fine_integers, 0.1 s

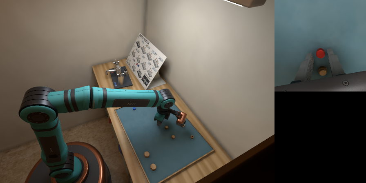R 651 -297 32, 0 0 -100, 96 29 0, 32. Camera 214 -563 825, 46 51 -73, 74 -67 0
65120,-29728,3156,-18734,-25186,-61,3166

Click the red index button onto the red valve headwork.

65113,-29717,2371,-18740,-25189,-62,3166
